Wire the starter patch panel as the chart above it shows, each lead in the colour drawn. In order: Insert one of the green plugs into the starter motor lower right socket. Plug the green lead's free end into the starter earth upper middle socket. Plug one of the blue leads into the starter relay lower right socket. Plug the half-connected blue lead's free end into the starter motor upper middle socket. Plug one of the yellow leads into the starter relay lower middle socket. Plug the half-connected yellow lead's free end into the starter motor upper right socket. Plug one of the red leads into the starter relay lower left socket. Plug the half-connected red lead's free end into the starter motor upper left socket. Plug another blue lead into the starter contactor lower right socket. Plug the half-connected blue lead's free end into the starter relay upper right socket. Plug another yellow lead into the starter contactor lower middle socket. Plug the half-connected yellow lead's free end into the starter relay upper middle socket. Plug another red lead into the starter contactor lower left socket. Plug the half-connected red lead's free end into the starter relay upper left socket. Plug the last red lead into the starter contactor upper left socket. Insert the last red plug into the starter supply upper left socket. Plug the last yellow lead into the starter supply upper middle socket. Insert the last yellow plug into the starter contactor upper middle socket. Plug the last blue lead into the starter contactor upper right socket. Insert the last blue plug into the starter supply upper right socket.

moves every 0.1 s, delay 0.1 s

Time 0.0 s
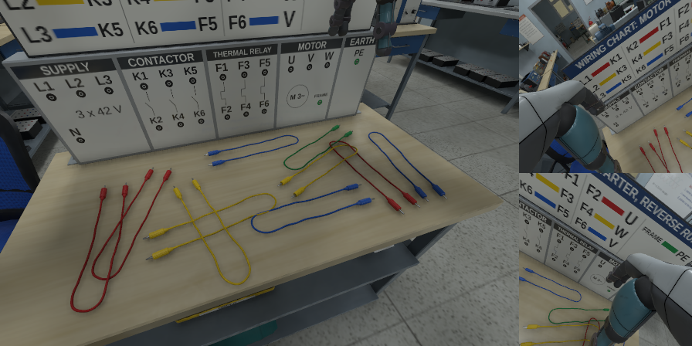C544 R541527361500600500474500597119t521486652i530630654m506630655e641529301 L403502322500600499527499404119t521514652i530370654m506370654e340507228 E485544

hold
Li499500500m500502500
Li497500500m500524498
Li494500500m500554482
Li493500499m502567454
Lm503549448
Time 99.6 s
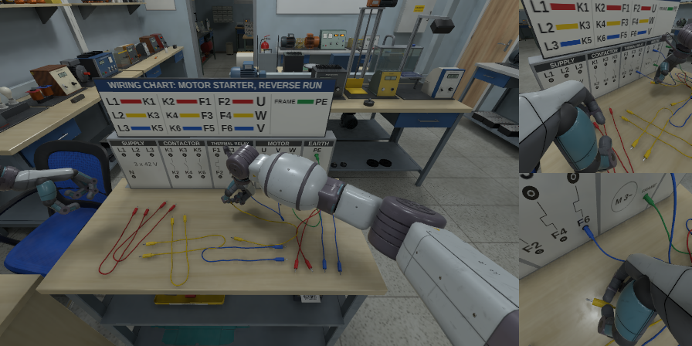C538 R467661404435576495569562537000t523543633i528568636m509556579e571601321 L360629367547587483466500406013t524465633i526418636m508446593e327551245 E500538

R498504525494530515500
R499505525496531515500
R499506526498531515500
R501508532499527514500
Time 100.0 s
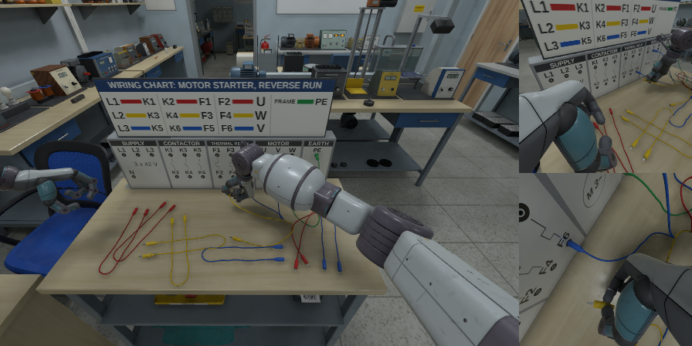C538 R465661414424562518564577506000t522542634i528567637m509556579e567605320 L360629367547587483466500406013t524465633i526418636m508446593e327551246 E500538

R503510538500521511500t506521489i504482488
R503512537500513506500t504520490i502488492
R500506530
R500501518502501500500i503487492
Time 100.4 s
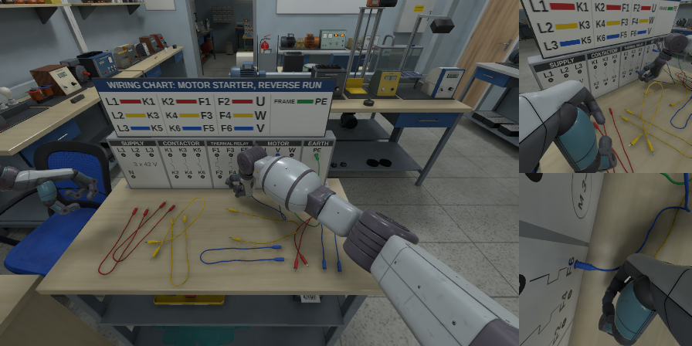C538 R465664430423552537552585490000t523548632i529562633m509556579e558607319 L360629367547587483466500406013t524465633i526418636m508446593e327551245 E500538

Rt503516492
hold
Ri503486491
R500501501500500500500t504516492
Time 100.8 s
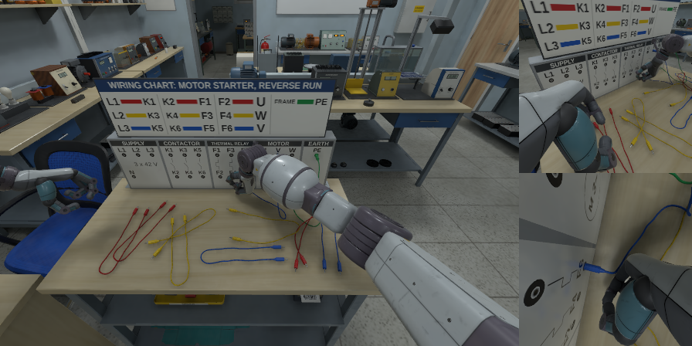C538 R465664432423551539552585491000t523549632i528562634m509556579e558607320 L360629367547587483466500406013t524465633i526418636m508446593e327551246 E500538

hold
hold
Rt504517491i503485490
R500500500500500500500
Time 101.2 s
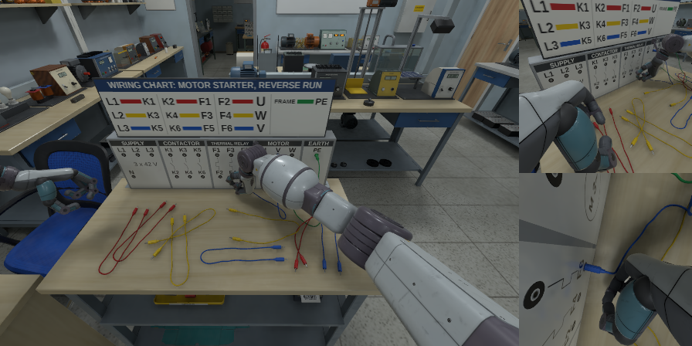C538 R465664432423551539552585491000t523549633i528562634m509556579e558607320 L360629367547587483466500406013t524465633i526418636m508446593e327551245 E500538

hold
hold
hold
R500500500
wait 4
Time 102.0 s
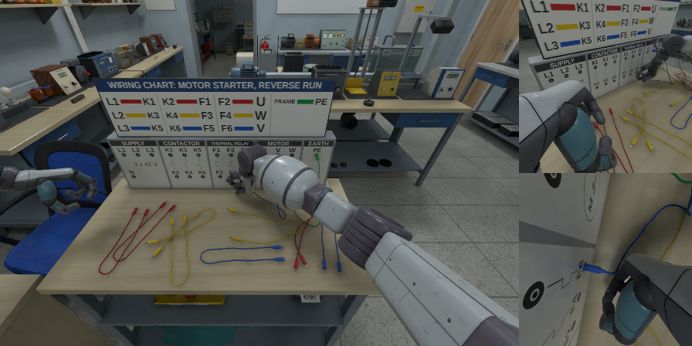C538 R465664432423551539552585491000t523549633i529562634m509556579e558607320 L360629367547587483466500406013t524465633i526418636m508446593e327551245 E500538

hold
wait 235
R500500501t504516491
Rt503509494i501493494m500500503
R500499500t502496500i499508499m500500507
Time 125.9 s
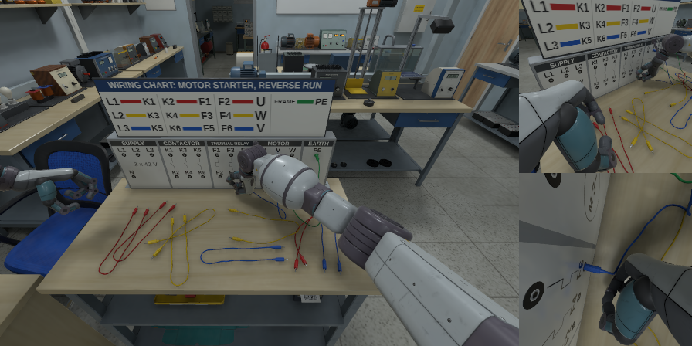C538 R465664432423551539552585491000t523549633i529562634m509556579e557607320 L360629367547587483466500406013t524465633i526418636m508446593e327551245 E500538

R502499497t502488501i498518501m500499512
R507496489t501487502i497519502m500499506
R513493479500499499500t500490501i498513502m500500503
R515493471500493495500i499504501m500500504
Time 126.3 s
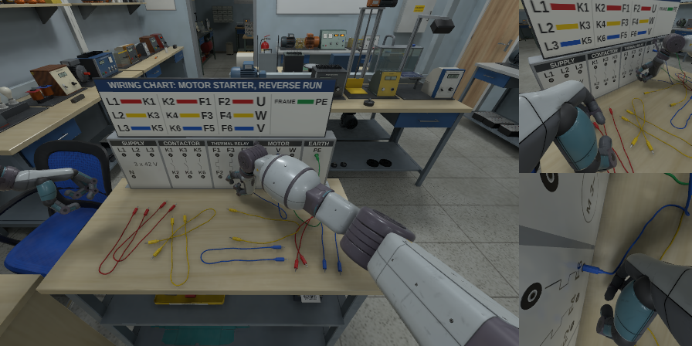C538 R467663429424551539552585491008t524538633i526579635m509554589e564608318 L360630367547586483466500406013t524465633i526418636m508446593e327551245 E500538

R514495468499485490500
R509498474500477484500t500499500
R504500483501472480500
R501502488504470479500
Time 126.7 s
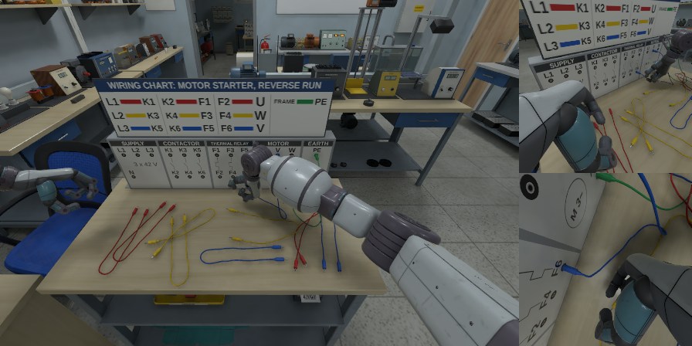C538 R472662417426564521566575506012t524535633i526581636m509554593e570604320 L360629367547587483466500406013t524465633i526418636m508446593e326551246 E500538

R500503490506470479500
R501504490508470480500
R500505490511470482500
R500508491513470483500
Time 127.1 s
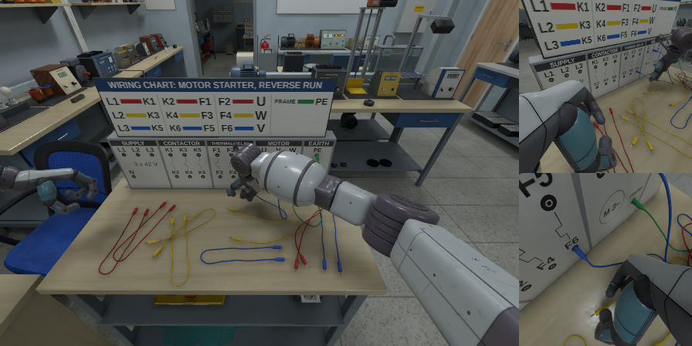C538 R474664411444583500575550544012t524535633i526581636m509554593e570596323 L360630367547587483466500406013t524465633i526418636m508446593e327551245 E500538

R499510492515470485500e509496500
R498510495517470487500
R499513495517470489500
R498513497517472492500
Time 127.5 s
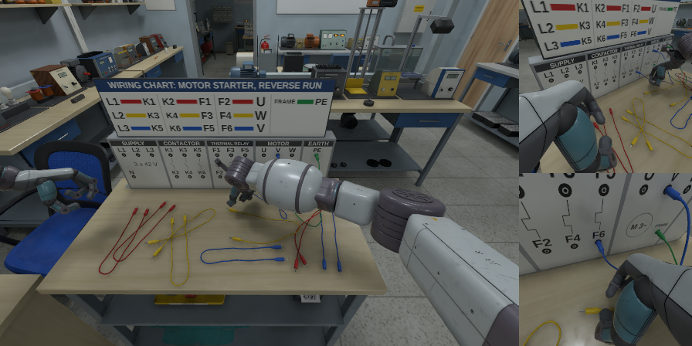C538 R474669408464593500554521581012t524535633i526581636m509554593e575595323 L360630367547587483466500406013t524465633i526418636m508446593e327551245 E500538

R498515498516476495500
R497518499511484498500
R497519500506493500500
R498513501502498500500
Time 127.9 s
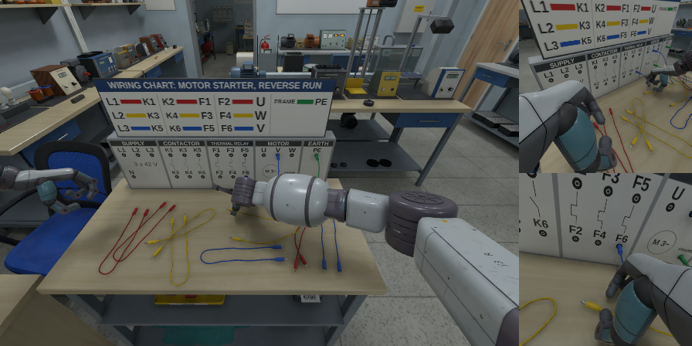C538 R473676408471595508528501596012t524535633i526581636m509554593e578597322 L360629367547587483466500406013t524465633i526418636m508446593e327551246 E500538

R499506500
hold
hold
R498502503500501501500
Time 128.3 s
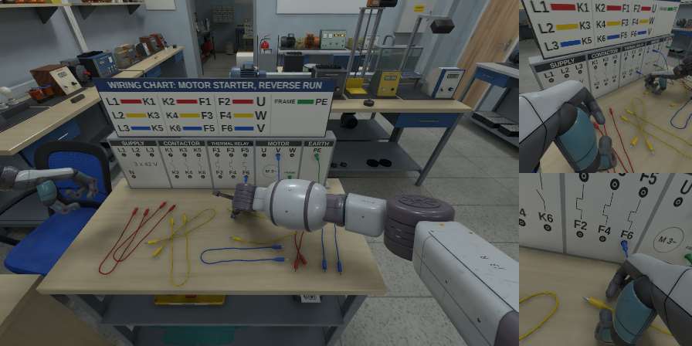C538 R473679408471595508527500596012t524535633i526581636m509554593e578598321 L360630367547587483466500406013t524465633i526418636m508446593e327551245 E500538

R495505506500502501500
R493509506500502500500
R494511504500502500500
R498511502
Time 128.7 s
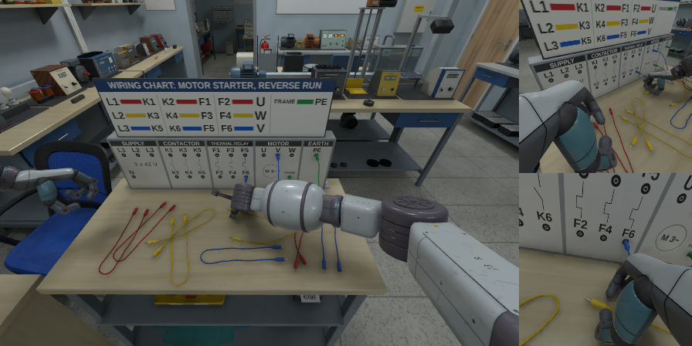C538 R471681410471595509530500596012t524535633i526581636m509554593e574599321 L360630367547587483466500406013t524465633i526418636m508446593e327551245 E500538

R500508500
R500504499
hold
hold
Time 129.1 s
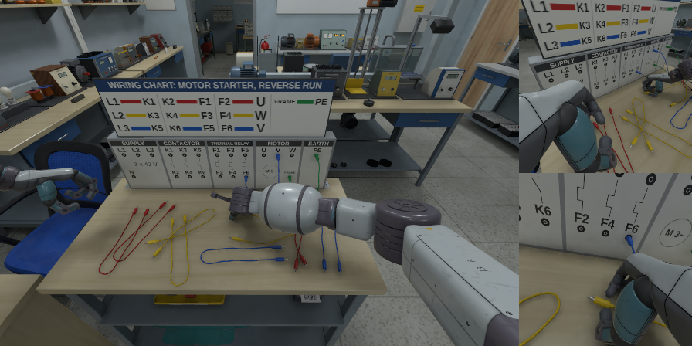C538 R471684411470595509530500595012t524535633i526581636m509554593e573600321 L360629367547587483466500406013t524465633i526418636m508446593e327551245 E500538

hold
Ri500500499
Rt500501500i500498500
Rt500505500i501495500
Rt500504500
Ri501495500
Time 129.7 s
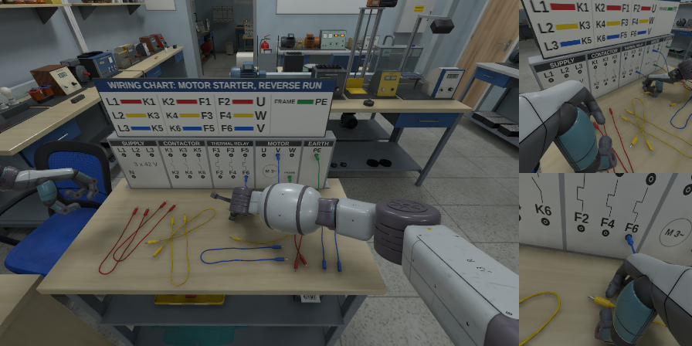C538 R471684410470595509530500595008t524538633i526578635m509554593e573601321 L360630367547587483466500406013t524465633i526418636m508446593e327551246 E500538

Ri500495500
Rt500501500i500495500
Rt500502500i501495500
Rt500503500i501495500
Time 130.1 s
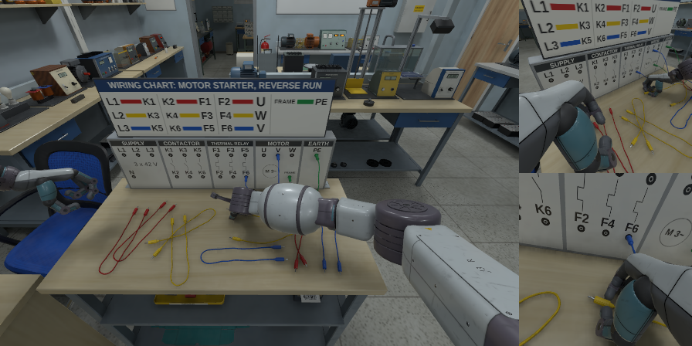C538 R471684410470595509530500595003t524540633i527572636m509554593e573601321 L360630367547587483466500406013t524465633i526418636m508446593e327551245 E500538

Rt499504500i500498500
Rt500503499i500497498
Rt501509496i501492495m500500497
Rt502514493i503486491m500499496
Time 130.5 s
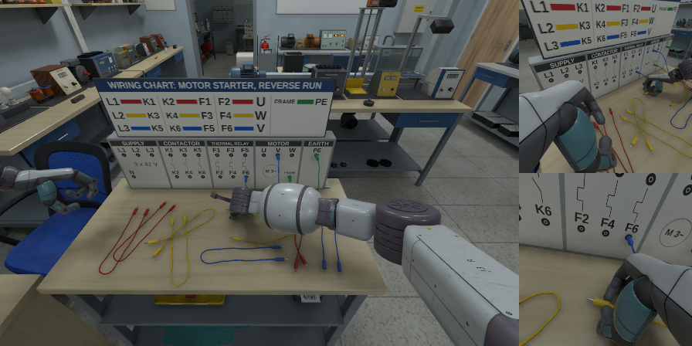C538 R471684410470595509530500595000t524542633i527570635m509554593e573601321 L360630367547587483466500406013t524465633i526418636m508446593e327551246 E500538

Rt502515492i503485491
Rt502516492i503485492m500500496
Rm500500496
Rt502515494i501486493m500500496
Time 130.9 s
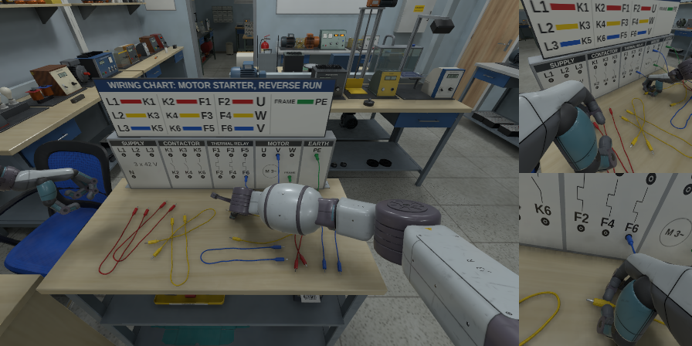C538 R471684410470595509530500595000t524543632i529568635m509554587e573601321 L360630367547587483466500406013t524465633i526418636m508446593e327551245 E500538

Rt502511496i501490495m500500496
R500499500t502507497i500494497m500500496
R500491501499502500500m500500496
R500481501496506501500m500500496
